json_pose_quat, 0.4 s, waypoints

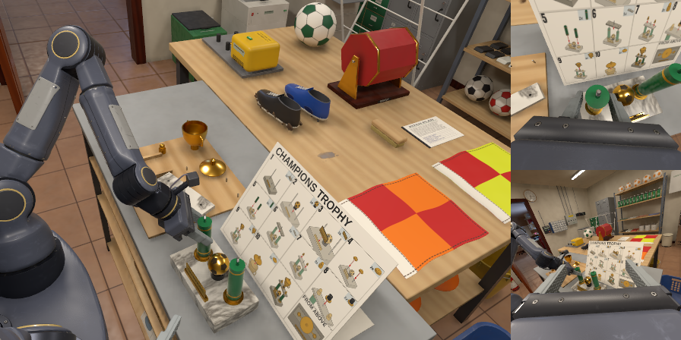R 284 -344 358, 75 66 -7, 65 -75 -12, 110. L 441 17 123, 62 -19 -76, -29 -96 0, 48. Base. Camera 155 -562 876, 44 62 -65, 86 -50 10
{"right": {"position": [0.284, -0.344, 0.358], "rotation": [0.281, -0.699, -0.216, -0.621], "gripper": 0.110}, "left": {"position": [0.441, 0.017, 0.123], "rotation": [0.050, 0.929, -0.137, 0.342], "gripper": 0.048}, "base": [0.000, 0.000, 0.000]}

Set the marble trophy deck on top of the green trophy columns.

{"right": {"position": [0.283, -0.344, 0.358]}, "left": {"position": [0.417, 0.030, 0.167], "rotation": [0.054, 0.930, -0.153, 0.329], "gripper": 0.069}}
